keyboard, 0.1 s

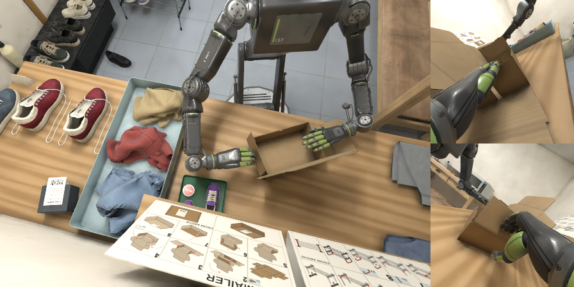R 109 975 295, 67 74 11, 73 -68 12, 59, tips 15 10 124, 21 84 125, 4 84 125, -13 85 122, -27 87 109. L 437 1061 402, -56 82 -10, 76 56 32, 27, tips 46 -106 74, 26 -144 97, 4 -153 102, -18 -145 97, -39 -122 86. Base. Camera 1078, -1 94 34, 100 1 0

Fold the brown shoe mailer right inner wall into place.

R> d10 w3 q1 L> z3
